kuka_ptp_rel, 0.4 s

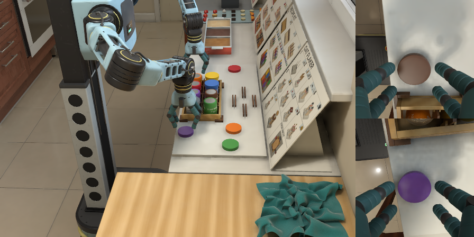R joints 86 67 -115 131 69 -70 74, 331 -224 820, 0 0 -100, 100 -9 0, 52, tips 19 -34 131, 19 34 131, -19 34 131, -19 -34 131. L joints 88 61 -116 129 -110 69 72, 341 204 820, 1 0 -100, 100 0 1, 52, tips 19 34 131, 19 -34 131, -19 -34 131, -19 34 131. Torso joints 687. Base. Camera 480 -1524 1673, -11 84 -54, 99 10 -5

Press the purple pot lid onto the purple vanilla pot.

R: PTP_REL {A1 -2.24, A2 -1.77, A3 -0.76, A4 -2.26, A5 -1.48, A6 2.10, A7 0.37}
R: GRIP(56.1)
R: SET_thumb({thumb_x -0.6, thumb_y -2.8, thumb_z 0.7})
R: SET_index({index_x 0.0, index_y 2.1, index_z -0.1})
R: SET_middle({middle_x 0.0, middle_y 2.6, middle_z 0.4})
R: SET_ring({ring_x 0.0, ring_y -2.1, ring_z -0.1})
L: PTP_REL {A1 -0.01, A2 -0.01, A3 0.00, A4 -0.05, A5 0.03, A6 -0.02, A7 -0.05}
L: GRIP(51.6)
